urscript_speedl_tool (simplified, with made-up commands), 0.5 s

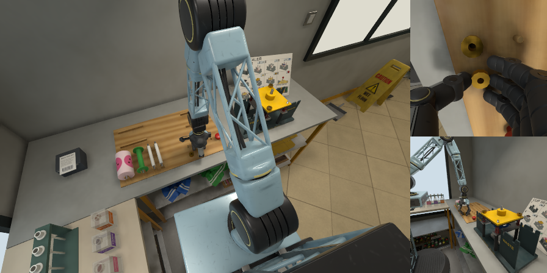R -32 857 542, 1 100 0, -19 0 98, 24, tips 0 -22 174, 30 20 177, 0 25 178, -30 19 177. Base. Head -19 53. Camera 888, 0 80 60, 100 0 0

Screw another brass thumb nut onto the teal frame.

speedl(in_tool([0.000, -0.001, -0.019, 0.00, 0.00, 0.00]), a=5)
rq_move(241)
set_thumb([0.000, 0.003, 0.000])
set_index([0.000, -0.005, 0.000])
set_middle([0.000, -0.009, -0.002])
set_ring([0.000, -0.002, -0.001])
set_base([0.000, 0.000, 0.000])
set_head([0.00, 0.00])
